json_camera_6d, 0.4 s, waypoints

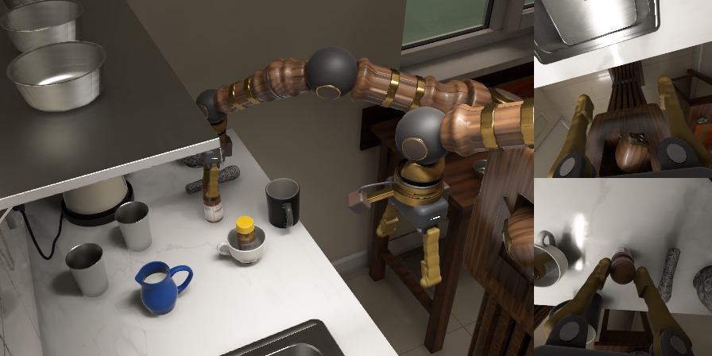R -133 16 1314, -8 81 59, -27 -59 76, 38. L 210 111 840, 5 79 61, -40 -55 74, 100. Camera 924, -5 -78 -62
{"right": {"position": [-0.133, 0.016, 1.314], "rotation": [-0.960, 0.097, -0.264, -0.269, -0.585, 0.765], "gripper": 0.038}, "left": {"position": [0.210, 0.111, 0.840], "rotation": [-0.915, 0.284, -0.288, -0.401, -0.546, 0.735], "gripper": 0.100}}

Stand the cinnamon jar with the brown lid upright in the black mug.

{"right": {"position": [-0.127, -0.054, 1.259], "rotation": [-0.960, 0.096, -0.264, -0.269, -0.585, 0.765], "gripper": 0.001}, "left": {"position": [0.211, 0.111, 0.840], "rotation": [-0.915, 0.283, -0.288, -0.401, -0.547, 0.735], "gripper": 0.100}}
